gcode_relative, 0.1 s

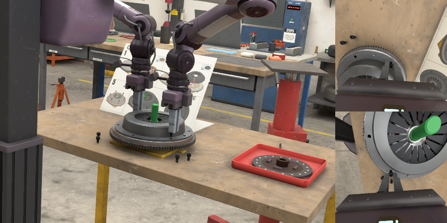R 354 -207 890, 0 0 -100, 99 11 0, 12. L 464 8 890, 0 0 -100, 99 12 0, 12. Base. Camera -868 -918 1296, 83 50 -24, 53 -84 9

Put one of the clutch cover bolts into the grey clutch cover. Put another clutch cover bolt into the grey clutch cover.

T1 G91 G1 X0.1 Y0.1 Z-2.9 A0.0 B0.0 C1.6 S0.0
T2 G91 G1 X-0.4 Y-0.3 Z-3.5 A0.0 B0.0 C1.3 S0.2
